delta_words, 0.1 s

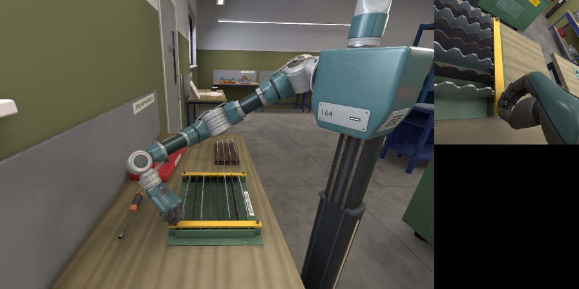R -144 493 527, -2 100 0, 90 2 -44, 0, tips 15 39 124, 24 54 125, 6 51 125, -10 43 56, -22 41 51. Base. Camera 553, 1 38 93, 100 -2 0

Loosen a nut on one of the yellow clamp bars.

R right 2 up 2 tipaway 1 ccw 26 open 1t499513495i498493497m500498499r500500500l500500500 B500500500
